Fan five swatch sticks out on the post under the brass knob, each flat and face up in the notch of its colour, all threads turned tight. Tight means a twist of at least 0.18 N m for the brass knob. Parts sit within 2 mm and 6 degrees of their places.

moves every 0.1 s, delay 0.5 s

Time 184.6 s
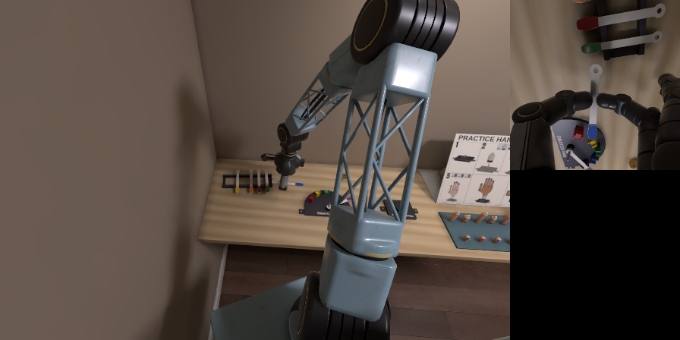C547 R533699414497600502513498599005t500484658i530601674m500512660r470600673e560534354

R542499488500474502500
R543499487500474502500
R542501488500474502500e543512477
R541503489500475502500e542515478
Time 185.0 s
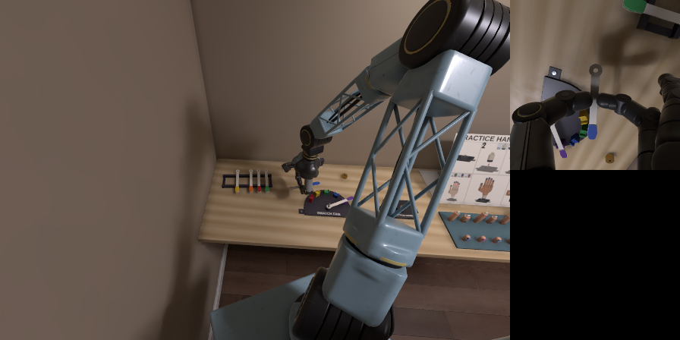C547 R551699409495600500474498597005t500484658i530601674m500512660r470600673e580535348

R534506491500479502500
R518511494500488501500
R505512498
R500507500
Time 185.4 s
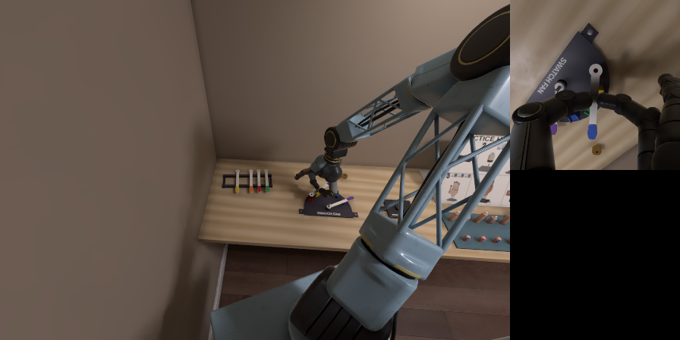C547 R571698403492600498435497576005t500484658i530601674m500512660r470600673e603539336

hold
hold
hold
R500502501
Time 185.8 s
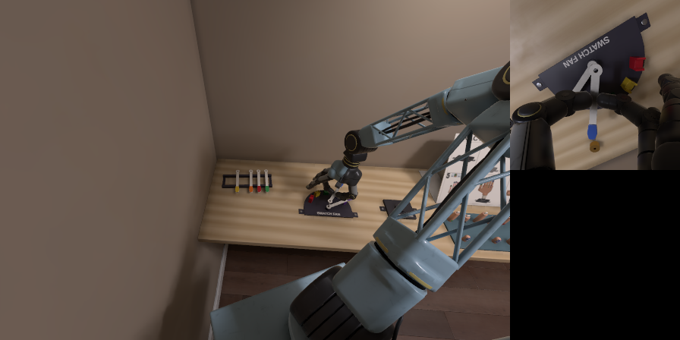C547 R583702400490599496418495558005t500484658i530601674m500512660r470600673e613545333

R500503501
R500504500
R499504500
R499506500
